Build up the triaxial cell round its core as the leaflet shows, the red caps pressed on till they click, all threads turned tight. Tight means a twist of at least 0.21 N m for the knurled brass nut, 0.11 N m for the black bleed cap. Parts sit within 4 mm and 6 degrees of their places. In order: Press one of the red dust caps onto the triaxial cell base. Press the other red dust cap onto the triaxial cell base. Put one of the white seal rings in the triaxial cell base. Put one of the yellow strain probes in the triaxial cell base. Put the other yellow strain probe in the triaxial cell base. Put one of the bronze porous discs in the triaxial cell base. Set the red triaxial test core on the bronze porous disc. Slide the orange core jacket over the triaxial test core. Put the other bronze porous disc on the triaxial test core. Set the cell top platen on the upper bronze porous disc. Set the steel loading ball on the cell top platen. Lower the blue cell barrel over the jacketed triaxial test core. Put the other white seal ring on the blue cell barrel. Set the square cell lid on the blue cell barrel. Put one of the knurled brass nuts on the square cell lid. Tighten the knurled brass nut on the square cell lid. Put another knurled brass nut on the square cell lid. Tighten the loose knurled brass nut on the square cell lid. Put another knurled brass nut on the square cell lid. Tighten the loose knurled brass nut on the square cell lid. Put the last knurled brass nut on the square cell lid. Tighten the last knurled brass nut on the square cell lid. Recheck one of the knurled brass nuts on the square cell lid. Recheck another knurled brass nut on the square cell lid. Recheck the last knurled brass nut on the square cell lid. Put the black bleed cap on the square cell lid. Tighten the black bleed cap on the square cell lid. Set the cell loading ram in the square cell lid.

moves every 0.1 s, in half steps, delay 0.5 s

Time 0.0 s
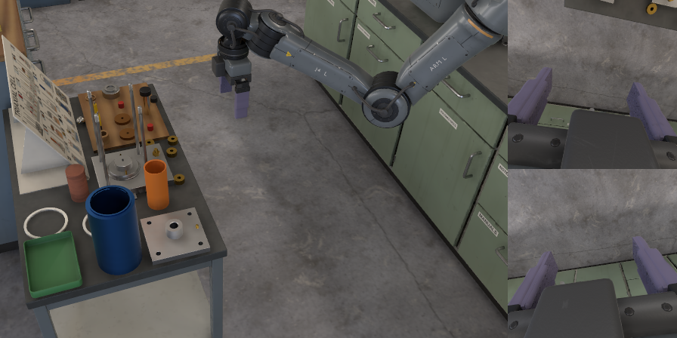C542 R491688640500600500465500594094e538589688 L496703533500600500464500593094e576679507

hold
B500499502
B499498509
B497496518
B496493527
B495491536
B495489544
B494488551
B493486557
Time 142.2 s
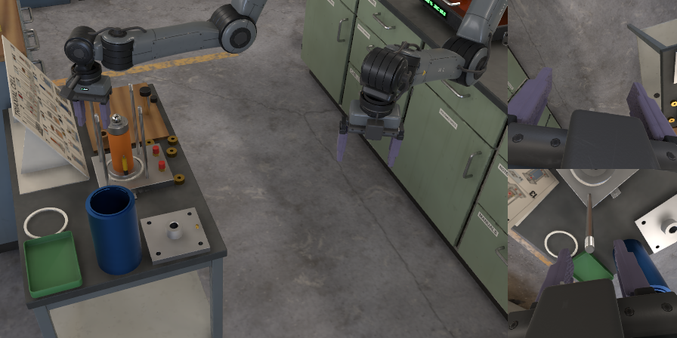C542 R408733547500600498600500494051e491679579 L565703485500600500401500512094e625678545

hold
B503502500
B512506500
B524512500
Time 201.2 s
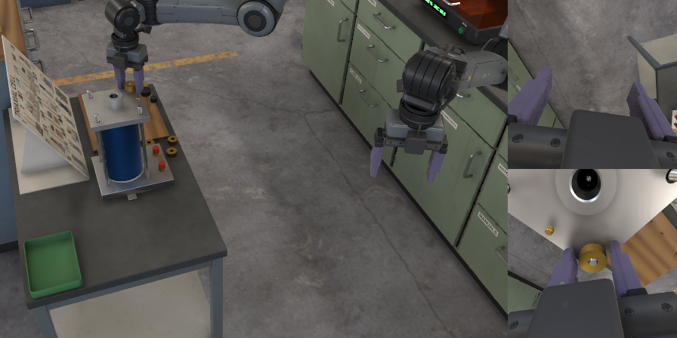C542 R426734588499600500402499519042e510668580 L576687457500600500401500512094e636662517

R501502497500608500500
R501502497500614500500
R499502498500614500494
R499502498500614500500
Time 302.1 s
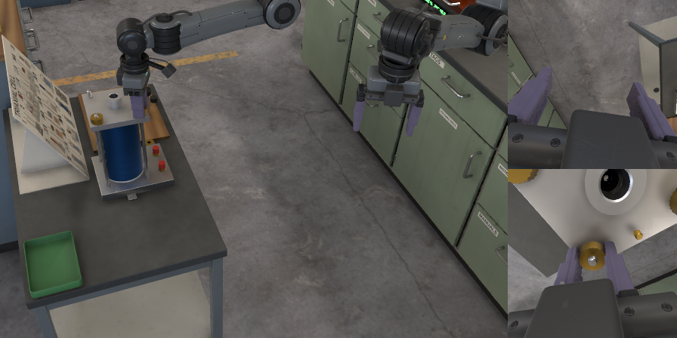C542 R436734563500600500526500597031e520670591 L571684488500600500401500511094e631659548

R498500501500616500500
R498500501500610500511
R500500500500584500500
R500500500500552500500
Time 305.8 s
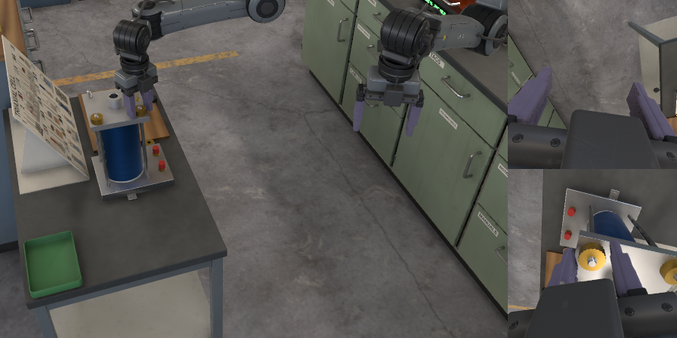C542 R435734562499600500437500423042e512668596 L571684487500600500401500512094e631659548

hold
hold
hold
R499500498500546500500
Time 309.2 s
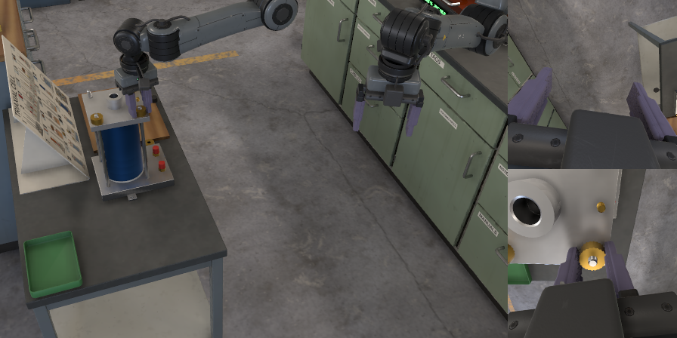C542 R436734563500600500582500558031e519670588 L571684487500600500401500512094e631659548

R500500500500560500500
R500500500500558500500
R500500500500552500500
R500500500500542500500
R500500500500524500500
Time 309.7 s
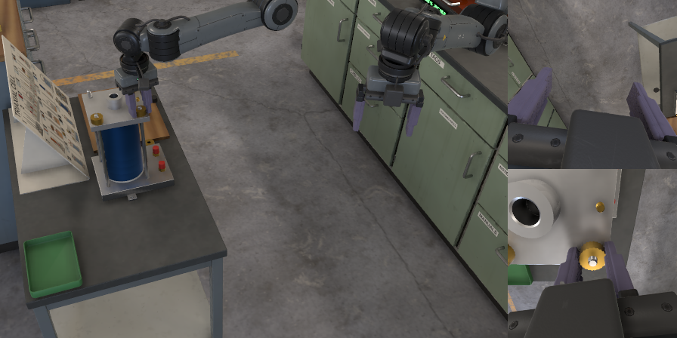C542 R436734562500600500590500543030e518669588 L571684487500600500401500512094e631659548

R500500500500510500500
hold
hold
R500500500500516500500
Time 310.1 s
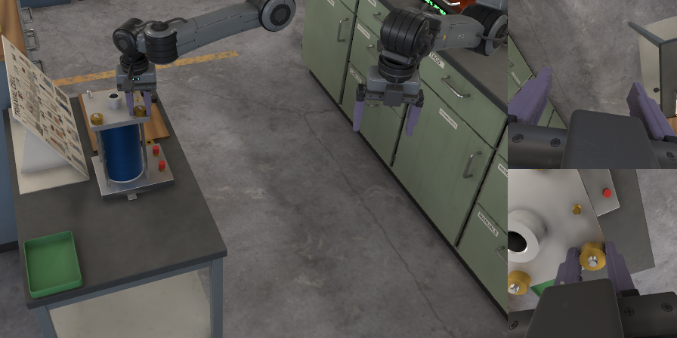C542 R436734563500600500600500508032e517669586 L571684488500600500401500512094e631659548

R500500500500532500500
R500500500500538500500
R500500500500534500500
R500500500500522500500
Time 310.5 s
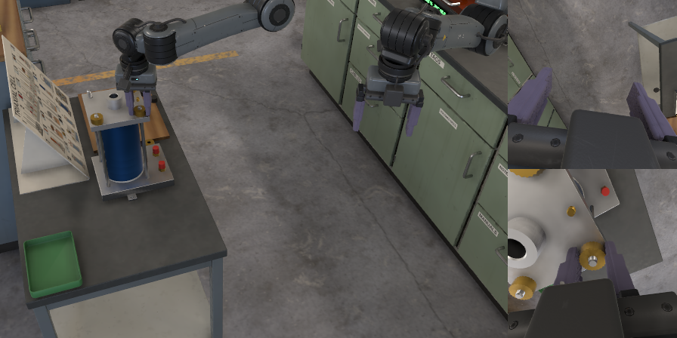C542 R436734563500600500600500504031e516669585 L571684488500600500401500512094e631659548

hold
hold
R500500500500502500510
hold
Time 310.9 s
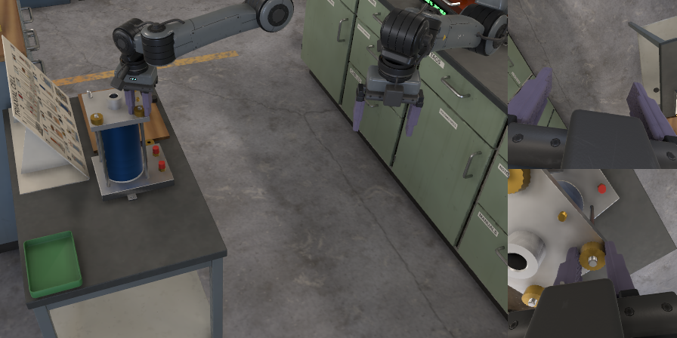C542 R436734563500600500598500479031e515668583 L571684488500600500401500512094e631659548

hold
hold
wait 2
R500496500
R500478504500490500500
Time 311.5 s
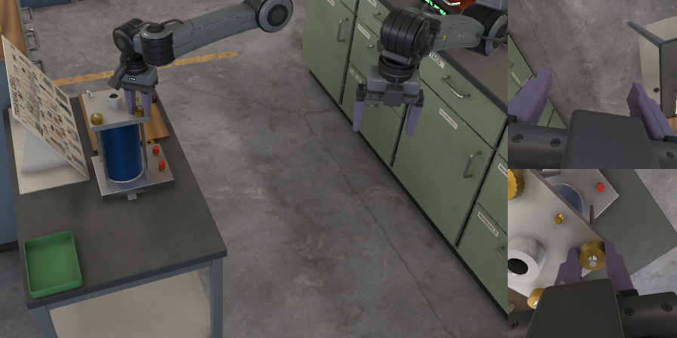C542 R435734563500600500597500477030e515668583 L571684488500600500401500512094e631659548

R500460511500476500500
R502458521500456500500
R504466531500442500500
R505476537500436500500
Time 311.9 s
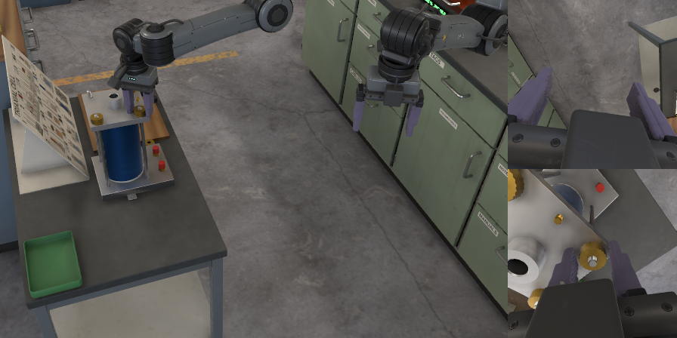C542 R436734562500600500597500476041e515668583 L571684487500600500401500512094e631659548

R504484540499434498500
R504488540499434498500
R503490538500434500503
R502492536500434500500
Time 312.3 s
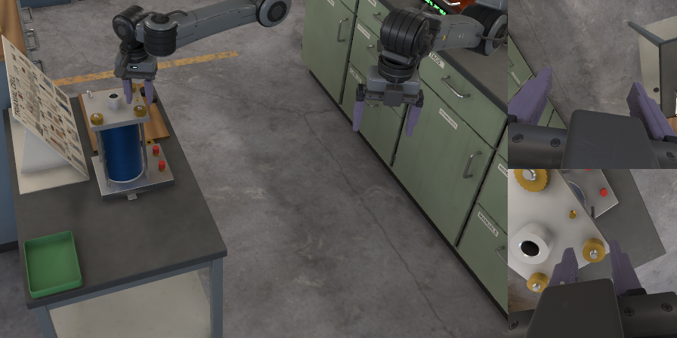C542 R436725567499600500600501507041e515669594 L571684488500600500401500512094e631659548

R502496536500434500500
R501502537500434500500
R500506535500436500504
R498510531498436501500
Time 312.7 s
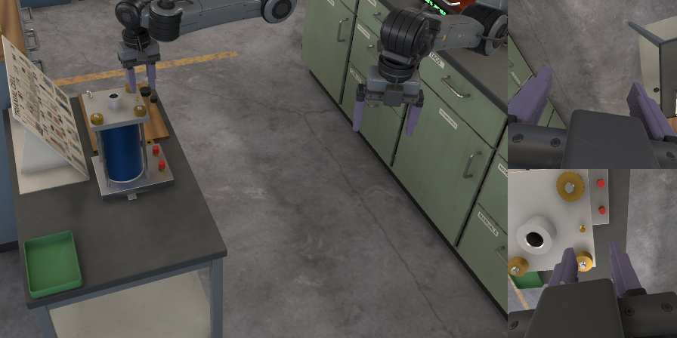C542 R436722575500600500587500549041e518670599 L571684488500600500401500512094e631659548

R497514529498434501500
R498516527497434499500
R498518527496434500500
R497520523496434502500
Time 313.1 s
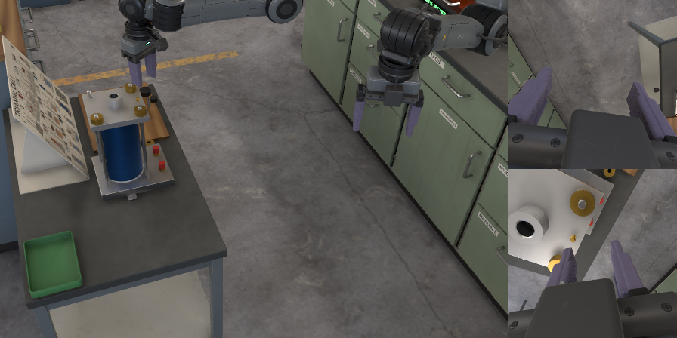C542 R437722583500600500551500586045e523671600 L571684488500600500401500512094e631659548

R497524523496434502500
R494524522494436501500
R494524522494436501500
R495526519493434503500
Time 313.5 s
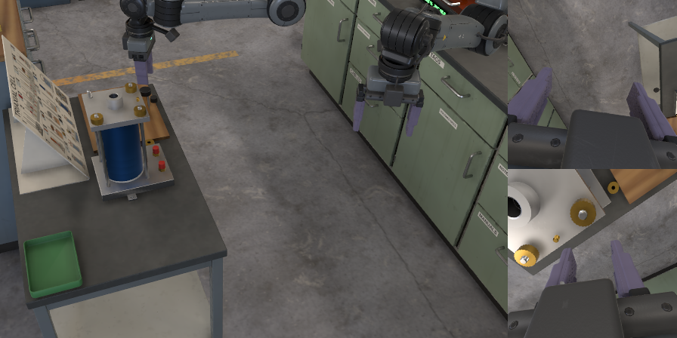C542 R436726590501600497497503600045e526671596 L571684488500600500401500512094e631659548

R497526519493434503500
R494528518493436505500
R492530517492436506500
R496532515492436506500
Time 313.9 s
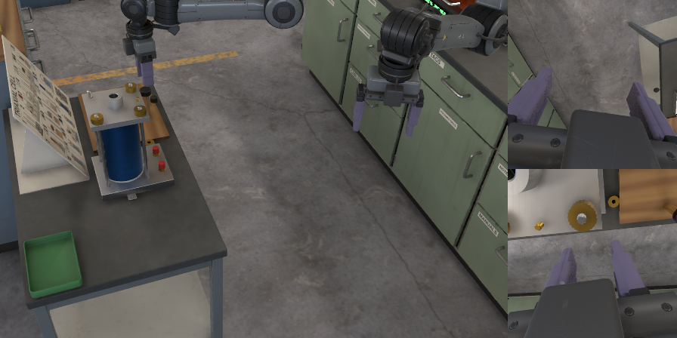C542 R435730594503600494454506589045e525671594 L571684487500600500401500512094e631659548

R493532514492436506500
R494536516492436506500
R491538515492436508500
R494542516493436509500
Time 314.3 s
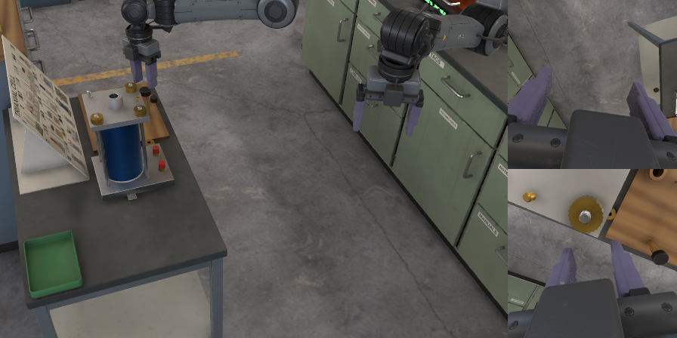C542 R434737598504599490417508555045e522670593 L571684488500600500401500512094e631659548

R494544516493438509500
R492540517494454507500
R493530514497472503500
R496516506499488503500
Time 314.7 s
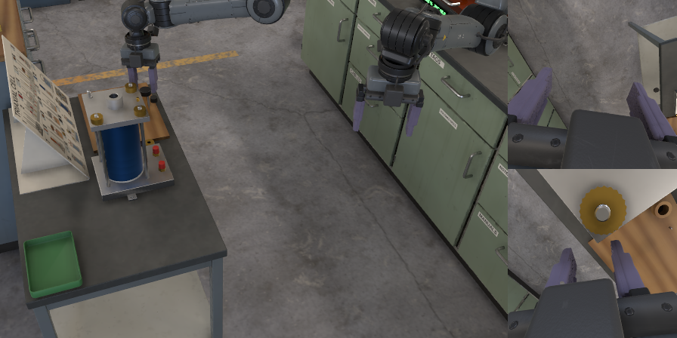C542 R433744601505599486400507507045e516669595 L571684488500600500401500512094e631659548

hold
hold
R500500500
R500502500
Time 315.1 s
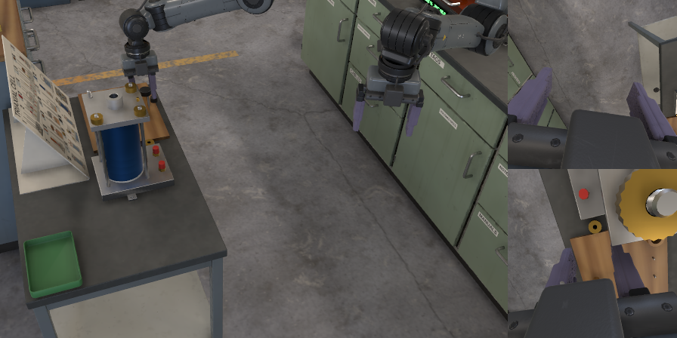C542 R431754605506598484405501467045e509667604 L571684488500600500401500512094e631659548

R500508500e500508500 L500508500e500508500
R501520502e500520500 L500520500e500520500
R501534502e500534500 L500534500e500534500
R500546500e498540501 L500546500e501542502
